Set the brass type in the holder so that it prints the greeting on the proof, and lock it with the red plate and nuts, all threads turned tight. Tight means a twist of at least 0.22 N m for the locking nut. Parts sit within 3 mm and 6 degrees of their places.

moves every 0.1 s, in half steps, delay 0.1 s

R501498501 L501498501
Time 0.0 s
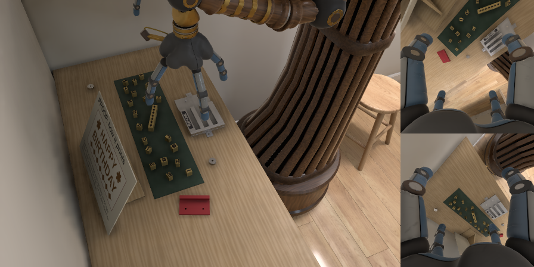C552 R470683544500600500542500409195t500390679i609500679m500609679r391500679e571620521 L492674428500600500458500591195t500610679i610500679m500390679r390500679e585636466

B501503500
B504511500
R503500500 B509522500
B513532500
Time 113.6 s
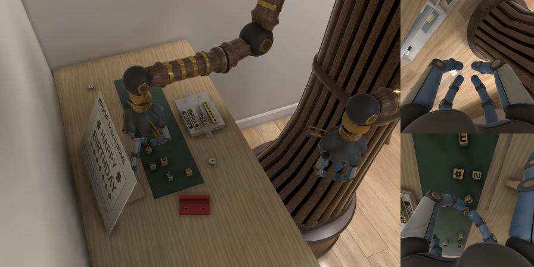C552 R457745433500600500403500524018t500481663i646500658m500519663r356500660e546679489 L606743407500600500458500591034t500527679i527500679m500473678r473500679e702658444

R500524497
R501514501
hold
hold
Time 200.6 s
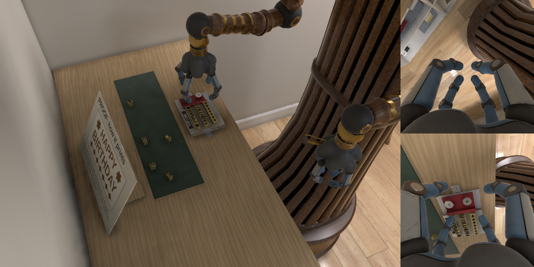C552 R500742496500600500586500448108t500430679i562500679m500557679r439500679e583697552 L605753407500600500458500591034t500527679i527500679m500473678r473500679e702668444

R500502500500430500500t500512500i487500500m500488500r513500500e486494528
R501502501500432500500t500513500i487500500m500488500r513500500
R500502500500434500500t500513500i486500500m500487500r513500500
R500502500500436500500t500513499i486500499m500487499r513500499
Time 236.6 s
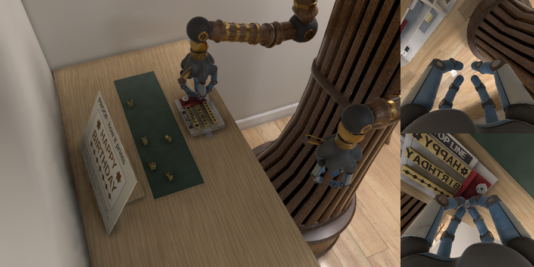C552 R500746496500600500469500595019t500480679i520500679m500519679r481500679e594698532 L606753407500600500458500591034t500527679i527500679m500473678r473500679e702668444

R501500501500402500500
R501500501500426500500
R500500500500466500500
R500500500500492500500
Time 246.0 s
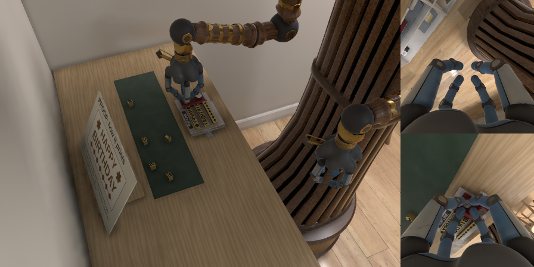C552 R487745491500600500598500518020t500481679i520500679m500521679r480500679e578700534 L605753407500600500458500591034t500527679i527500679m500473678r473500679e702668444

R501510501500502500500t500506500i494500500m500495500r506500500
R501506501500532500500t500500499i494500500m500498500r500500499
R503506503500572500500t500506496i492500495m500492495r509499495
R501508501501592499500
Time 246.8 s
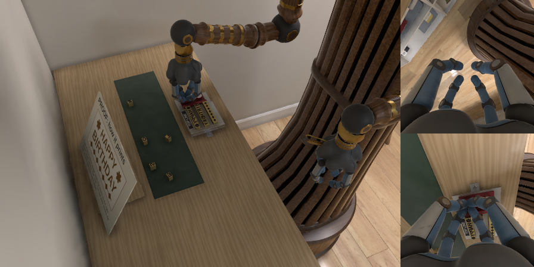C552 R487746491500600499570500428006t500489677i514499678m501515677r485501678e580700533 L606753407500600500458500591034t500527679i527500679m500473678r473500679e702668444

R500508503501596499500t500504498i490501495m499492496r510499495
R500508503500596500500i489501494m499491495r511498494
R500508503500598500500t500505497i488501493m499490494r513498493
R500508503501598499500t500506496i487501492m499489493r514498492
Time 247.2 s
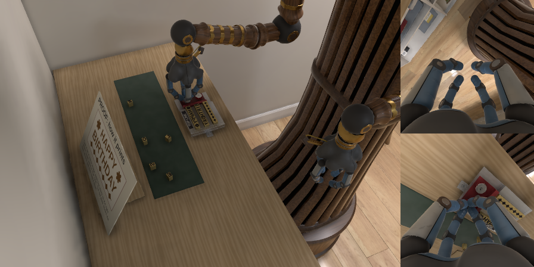C552 R487746491499600500504500400006t500489677i515499678m501515677r485502678e580700532 L606753407500600500458500591034t500527679i527500679m500473678r473500679e702668444

R500508503501596499500t500507496i486501492m499488493r515498492
R500508503500596500500t500508496i484501491m499486492r516498491
R500506503500596500500t500508495i483501490r517498490
R500508503500596500500t500509495i482501489m499484491r518498489
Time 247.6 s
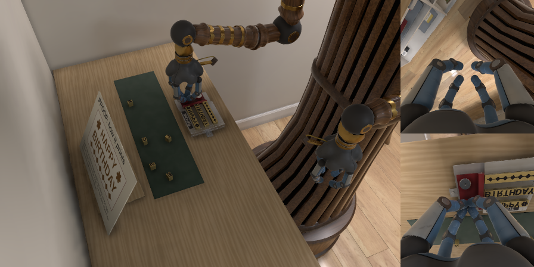C552 R487746491500600500444500417006t500489677i515499678m501515677r485502678e580700531 L606753407500600500458500591034t500527679i527500679m500473678r473500679e702668444

R500508503500596500500t500510494i481501488m499483490r519498488
R500508503500596500500i480501487m499482489r520498487
R500508503500596500500t500511493i479501487m499481488r521498487
R500508503500596500500t500512492i478502486m499480487r522498486e500500503
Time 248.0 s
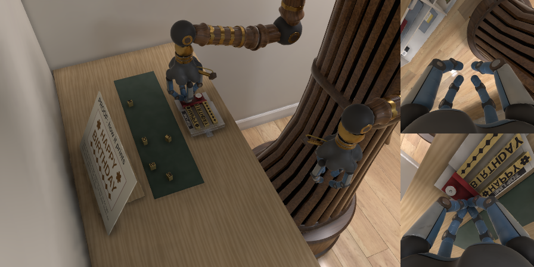C552 R487746491500600500403500475006t500489677i515498678m501514677r486502678e581700530 L606753407500600500458500591034t500527679i527500679m500473678r473500679e702668444

R500506503500598500500t500513492i477502485m499479487r523498485
R500506503500598500500t500514491i476502484m499478486r524499484
R500506503500596500500i475502483m499477485r525499483
R500506503500596500500t500515490i474502482m499476484r526499482
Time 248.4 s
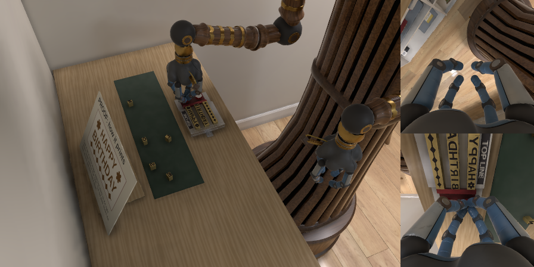C552 R487746491500600500411500546006t500489677i515498678m501514677r486501678e580700530 L606753407500600500458500591034t500527679i527500679m500473678r473500679e702668444

R500506503500596500500t500516489i473502481m499475483r527499481
R500506503500596500500t500517489i472502480m499474482r528499480
R500506503500596500500i471502479m499473481r529499479
R501506501500596500500t500518487i470502478m499472480r530499478
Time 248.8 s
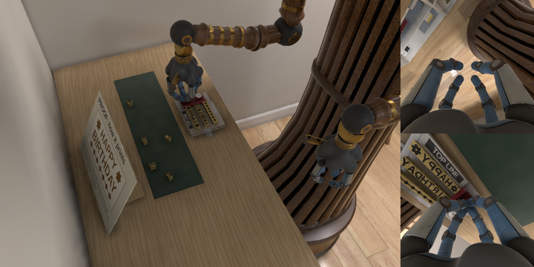C552 R487746491500600500464500593006t500489677i515498678m501514677r486501678e581700529 L606753407500600500458500591034t500527679i527500679m500473678r473500679e702668444

R501506501500596500500t500519487i469502477m499472479r531499477
R501506501500596500500i468502476m499471478r532499476
R501506501500596500500t500520486i467502475m499470477r533499475
R501506501501598499500t500521485m499469476r534499474
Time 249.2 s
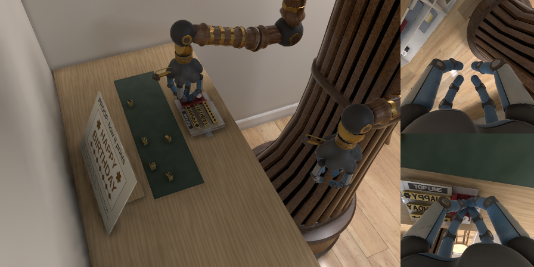C552 R487746491500600499535501594006t500489677i515498678m501514677r486501678e581700528 L606753407500600500458500591034t500527679i527500679m500473678r473500679e702668444

R501506501501596499500i465502474m499468476r535499474
R501506501500570500500t500522484i464502472m499467474r536499472
R501506501500532500500
Rt500523483i463502471m499466473r537499471
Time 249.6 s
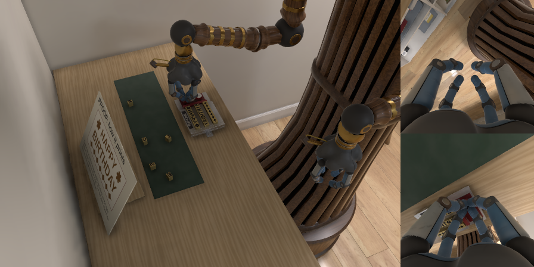C552 R487746491500600500581500559006t500489677i514498678m501514677r486501678e582700527 L606753407500600500458500591034t500527679i527500679m500473678r473500679e702668444

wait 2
R501502501t500520486i467502475m499469477r533499475
R501496501t500509494i482502488m499483489r518499488
R501492501500476500500t500496501i499502499m499499500r501499499
R501492501500436500500t500492502i504502501m499505502r496499501
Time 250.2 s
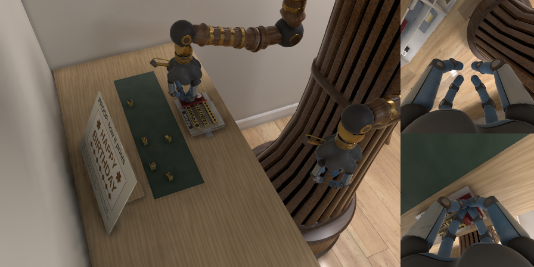C552 R487746491500600500577500564006t500488677i514499678m500514677r485501678e582700527 L605753407500600500458500591034t500527679i527500679m500473678r473500679e702668444

R501494501500412500500t500492503i505501502r495499501
R500498500500404500500t500495502
R500500500500404500500i502500501r498500501
R500500500500404500500
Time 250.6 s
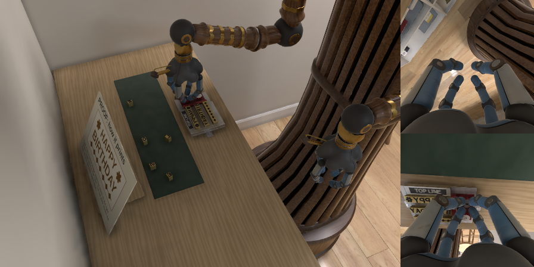C552 R487746491500600500526500596018t500481679i519500679m500519679r481500679e581700528 L606753407500600500458500591034t500527679i527500679m500473678r473500679e702668444

R501500501500404500500t500501500
R501500501500404500500
R501498501500406500500
R501498501500406500500
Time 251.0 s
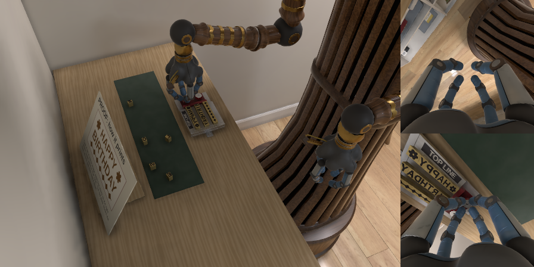C552 R487746491500600500455500589018t500482679i519500679m500519679r481500679e581700529 L606753407500600500458500591034t500527679i527500679m500473678r473500679e702668444

R500500500500404500500
R500500500500404500500
R500500500499404499500
R501500501500406500500
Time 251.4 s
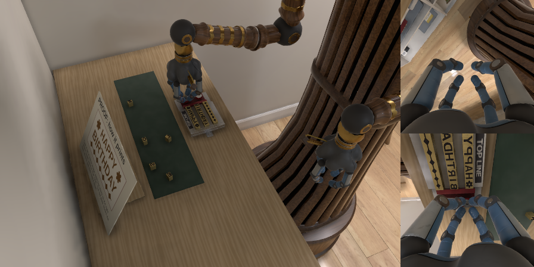C552 R487746491500600500407500536017t500482679i519500679m500519679r481500679e581700529 L606753407500600500458500591034t500527679i527500679m500473678r473500679e702668444

R501498501500406500500
R501498501500404500500
R500500500500404500500
R501500499500404500500
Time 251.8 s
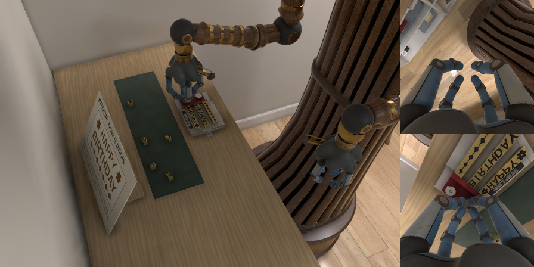C552 R487746491500600500407500465017t500482679i519500679m500519679r481500679e580700530 L606753407500600500458500591034t500527679i527500679m500473678r473500679e702668444

R500498500500404500500
R501498501500406500500
R501500501500406500500
R501500501500404500500
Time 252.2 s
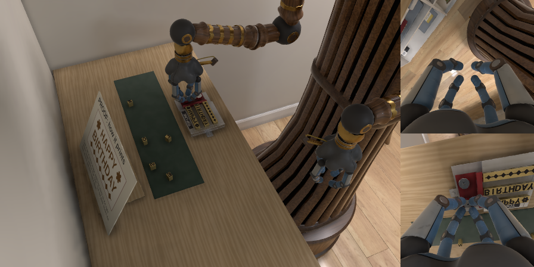C552 R487745491500600500454500411017t500482679i519500679m500519679r481500679e580700531 L605753407500600500458500591034t500527679i527500679m500473678r473500679e702668444

R500500500500404500500
R501500499500404500500
R501498501500404500500e495500512
R501498501500406500500
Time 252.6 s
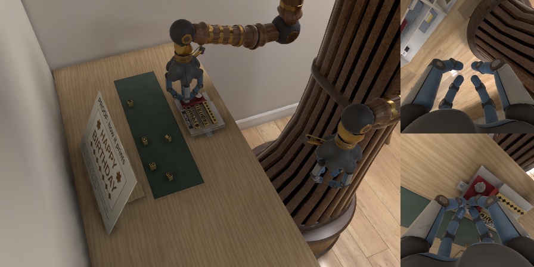C552 R487746491500600500526500403017t500482679i519500679m500519679r481500679e579700532 L605753407500600500458500591034t500527679i527500679m500473678r473500679e702668444

R500500500500406500500
R500500500499404501500
R501498501499404501500
R503498500500404500500
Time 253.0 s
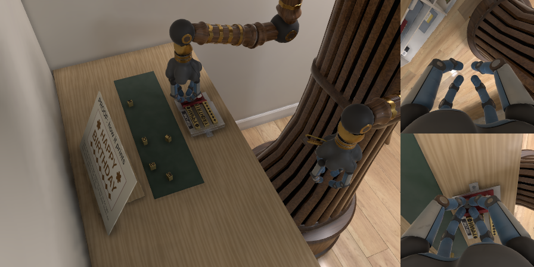C552 R487746491500600500584500445017t500482679i519500679m500519679r481500679e579700534 L605753407500600500458500591034t500527679i527500679m500473678r473500679e702668444

R501500501500406500500
R500500500500406500500
R501498501500422500500
R503498500499460501500
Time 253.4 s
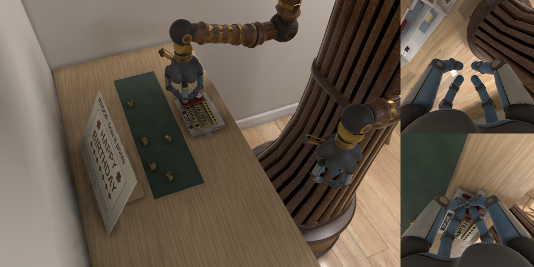C552 R487746491501600500599499513017t500482679i519500679m500519679r481500679e578700534 L606753407500600500458500591034t500527679i527500679m500473678r473500679e702668444

hold
hold
R501504501t500503500i497500500m500498500r503500500
R500508503t500506500i494500500m500495500r506500500
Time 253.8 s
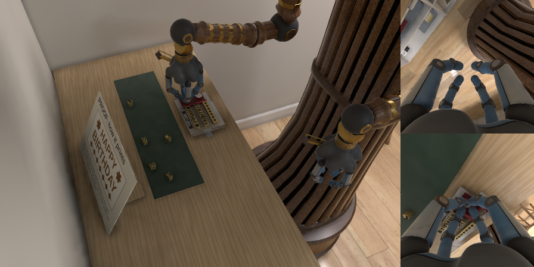C552 R487746491500600500597500523017t500482679i518500679m500519679r481500679e578700535 L606753407500600500458500591034t500527679i527500679m500473678r473500679e702668444

R500508500
R501508501500508500500t500500499i493500499m500499500r501500499
R501510501501540499500t500506496i491500494m500492495r510499494
R501510501501576499500
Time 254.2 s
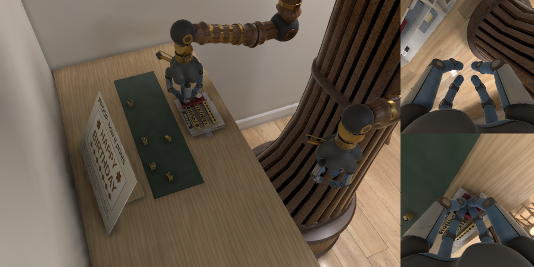C552 R487746491500600499599500517012t500485679i515499680m500517679r483501680e578700535 L606753407500600500458500591034t500527679i527500679m500473678r473500679e702668444

R501508501500594500500
R500510503500598500500i492501496m499493497r509499496
R500508503501598499500t500504498i491501495m499492496r510499495
R500508503501598499500i489501494m499491495r511499494
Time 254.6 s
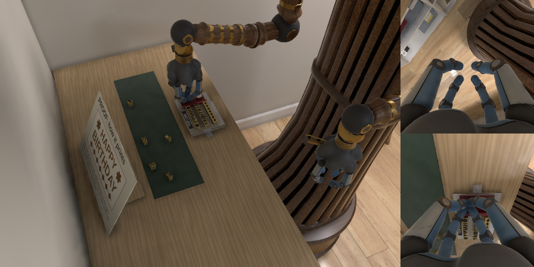C552 R487746491500600499587500450006t500489677i514499678m501514678r485501679e579700534 L606753407500600500458500591034t500527679i527500679m500473678r473500679e702668444

R500510503500598500500t500505497i488501493m499490494r513499493
R500510503500598500500t500506497i487501493m499489494r514498493
R500508503501598499500t500507496i486501492m499487493r515498492
R499508501501596499500t500508496i485501491m499486492r516498491
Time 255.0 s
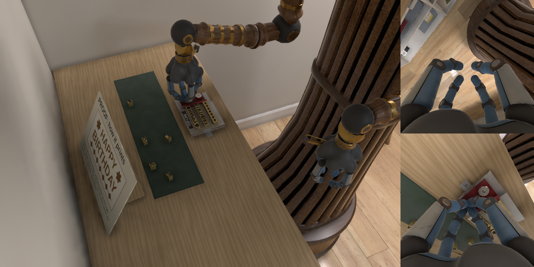C552 R487746491500600500522500402005t500489677i514499678m501514678r485502679e580700533 L606753407500600500458500591034t500527679i527500679m500473678r473500679e702668444

R500510503501596499500t500508495i483501490m499485491r517498490
R500510503500598500500t500509494i482501489m498484490r518498489
R500508503500598500500
R500508503500598500500t500511494i480501488m498482489r520498488
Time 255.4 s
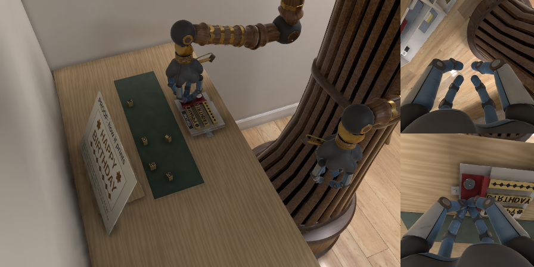C552 R487746491500600500451500413005t500489677i514499678m501514678r485502679e580700532 L606753407500600500458500591034t500527679i527500679m500473678r473500679e702668444

R500508503501598499500t500512493i479501487m499481488r521498487
R500508503501598499500i478501486m498480487r522498486
R500508503500598500500t500513492i477501485m498479486r523498485
R500508503500596500500t500514491i476501484m498478485r525498484
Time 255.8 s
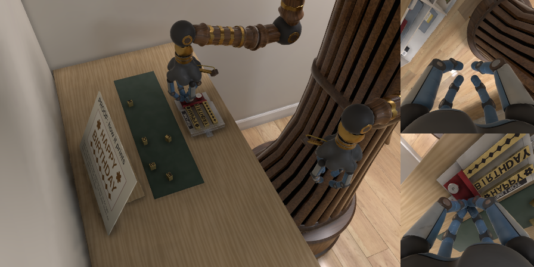C552 R487746491500600500405500468005t500489677i514499678m502514678r486502679e580700531 L606753407500600500458500591034t500527679i527500679m500473678r473500679e702668444

R500508503500596500500i475501483m498477484r526498483
R500508503500598500500t500515490i474501482m498476484r527498482
R500508503500598500500t500516490i473501482m498475483
R500508503500598500500t500517489i471501480m498474482r529498480
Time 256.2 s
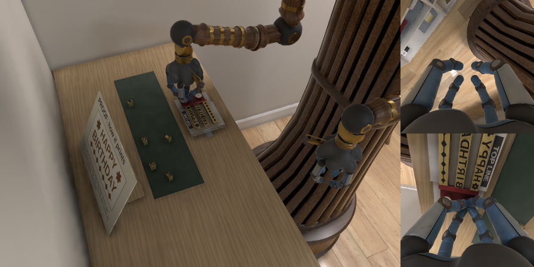C552 R487746491500600500405500531005t500489677i514499678m502514678r486502679e581700530 L606753407500600500458500591034t500527679i527500679m500473678r473500679e702668444

R500508503500598500500m498473481
R500508503500598500500t500518488i470501479m498472480r531498479
R500508503500596500500t500519487i469501477m498471479r532498477
R500508503500596500500i468501476m498470478
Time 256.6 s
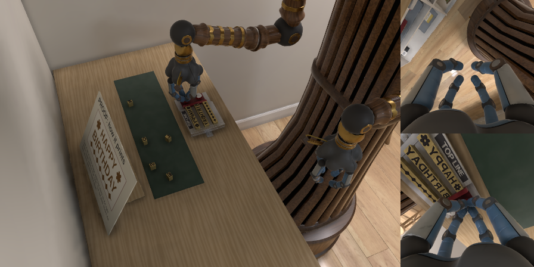C552 R487746491500600500458500591005t500489677i514499678m502514678r486502679e581700529 L606753407500600500458500591034t500527679i527500679m500473678r473500679e702668444

R500508503500598500500t500520486i467501475m498469477r533498475
R500508503501598501500t500521485i466501474m499468476r534499474
R500508503501598501500i465501473m499467475r535499473
R500508503500598500500t500522484i464501472m499466474r536499472
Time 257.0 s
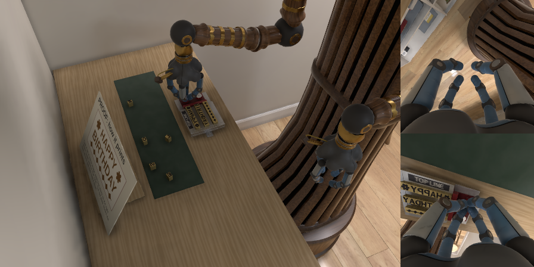C552 R487746491500600500521500598005t500489677i514499678m502514678r486502679e581700528 L606753407500600500458500591034t500527679i527500679m500473678r473500679e702668444

R500508503500598500500t500523483i463501471m498465473r537498471
R500508503501594499500
R500508503500564500500t500524482i461501469m498464471r539498469
R501508501500526500500
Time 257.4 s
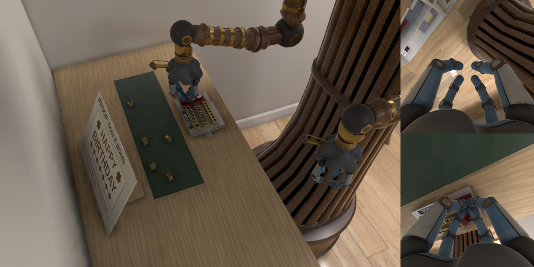C552 R487746491500600500578500562005t500489677i514499678m501514678r486502679e582700527 L606753407500600500458500591034t500527679i527500679m500473678r473500679e702668444

hold
hold
R500502503t500523483i463501471m499465473r537498471
R500496503500494500500t500513491i475501483m499477484r525498483
R500494503500460500500t500500498i495501495m499495496r506499495
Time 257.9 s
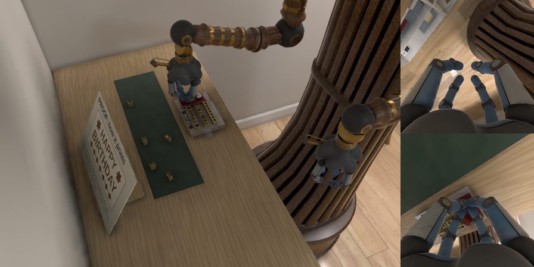C552 R487746491500600500581500558005t500489677i514499678m501514678r485501679e582700527 L606753407500600500458500591034t500527679i527500679m500473678r473500679e702668444

R501494501500424500500t500493501i505501500m499504501r496499500
R501494501500408500500t500492502m499506502r495499500
R500496500500406500500t500493503i506501502m500507502r495500501
R500500500500406500500t500498501i503500501m500503501r497500501
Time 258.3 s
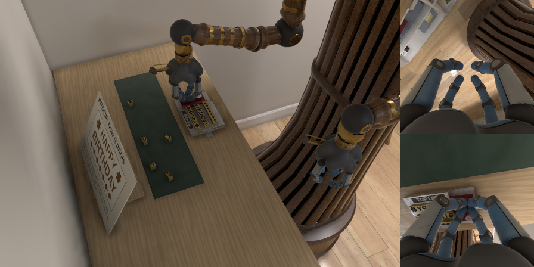C552 R487746491500600500546500589013t500483678i516500678m500516678r483500678e581700527 L605753407500600500458500591034t500527679i527500679m500473678r473500679e702668444

R500500500500404500500r500500501
R501500501500404500500
R501500501500406500500i499500500r501500500
R501500501500406500500
